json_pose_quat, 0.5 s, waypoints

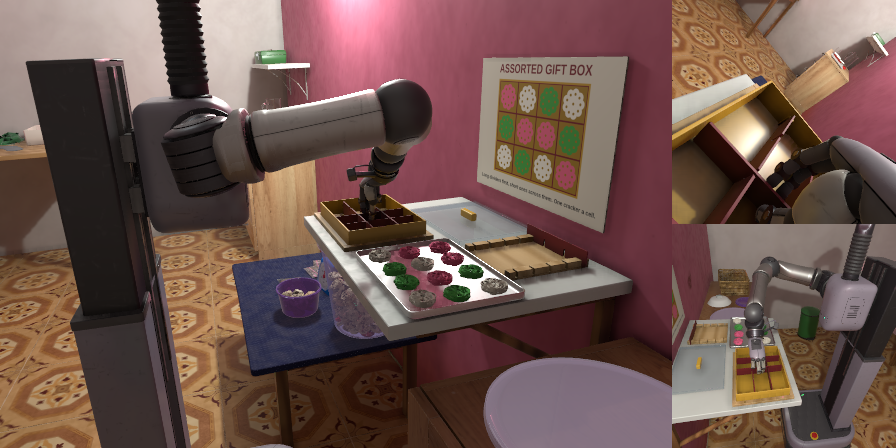R 403 171 30, -2 2 -100, -4 100 2, 14, tips 12 26 104, 20 53 105, 6 53 105, -8 34 55. Base. Camera 102 -879 382, 20 93 -32, 97 -22 -4
{"arm": {"position": [0.403, 0.171, 0.030], "rotation": [0.008, 0.021, -1.000, -0.010], "gripper": 0.014, "thumb": [0.012, 0.026, 0.104], "index": [0.020, 0.053, 0.105], "middle": [0.006, 0.053, 0.105], "ring": [-0.008, 0.034, 0.055]}, "base": [0.000, 0.000, 0.000]}

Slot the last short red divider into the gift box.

{"arm": {"position": [0.418, 0.157, 0.072], "rotation": [0.003, -0.041, -0.999, -0.011], "gripper": 0.015, "thumb": [0.012, 0.025, 0.104]}}
